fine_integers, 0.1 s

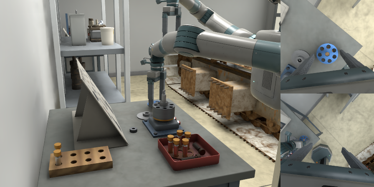R 442 -459 332, 0 0 -100, -64 -77 0, 128. L 550 -227 33, 0 0 -100, -55 -84 -1, 112. Base. Camera 703 1032 470, -5 -95 -30, -100 6 -1
44155,-45887,33249,-29488,10746,-35,12800,54966,-22711,3272,-30068,8919,-9,11183,0,0,0

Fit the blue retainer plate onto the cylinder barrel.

44146,-45872,33257,-29488,10746,-37,12800,54886,-22745,2559,-30071,8933,-31,11183,0,0,0
